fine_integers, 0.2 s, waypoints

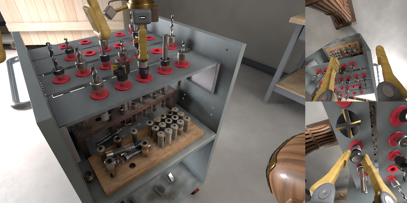R 597 -60 437, 0 0 -100, 88 -47 0, 30. L 392 184 584, -3 0 -100, 0 100 0, 100. Camera 152 210 654, 65 -44 -62, -57 -82 -2
59700,-5959,43705,26971,16095,62,3007,39167,18370,58390,-14,-31161,-75,10000

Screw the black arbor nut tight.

59570,-5882,43693,20937,23516,-65,4237,39219,18376,58423,-10,-31171,-59,10000
